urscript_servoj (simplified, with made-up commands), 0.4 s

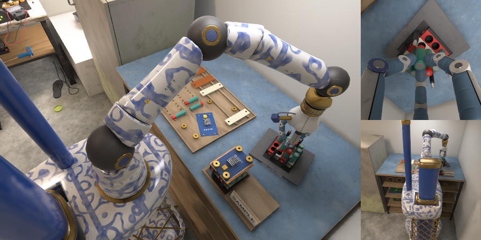R joints -7 54 -54 78 42 72 -75, 554 -221 973, -5 -1 -100, 90 44 -5, 14, tips 0 -16 146, 12 7 146, -13 7 146. Torso joints 568. Base. Camera 16 -317 1597, 38 48 -79, 79 -61 2
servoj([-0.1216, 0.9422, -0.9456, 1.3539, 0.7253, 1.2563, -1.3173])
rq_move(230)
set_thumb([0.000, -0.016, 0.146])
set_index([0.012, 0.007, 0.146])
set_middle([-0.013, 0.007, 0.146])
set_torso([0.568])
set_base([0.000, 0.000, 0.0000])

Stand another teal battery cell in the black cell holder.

servoj([-0.1176, 0.9575, -0.9281, 1.3700, 0.7354, 1.2217, -1.3233])
rq_move(254)
set_thumb([0.000, -0.012, 0.144])
set_index([0.006, 0.003, 0.143])
set_middle([-0.006, 0.004, 0.143])
set_base([0.000, 0.000, -0.0002])
